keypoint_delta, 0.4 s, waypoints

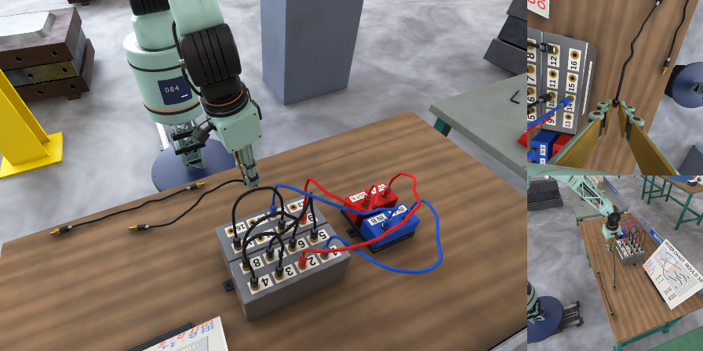R -52 576 533, 13 99 9, -48 -2 88, 16. Base. Camera 721, -2 73 68, 100 3 0

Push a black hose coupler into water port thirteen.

R649466487385489457402489429 B500500500
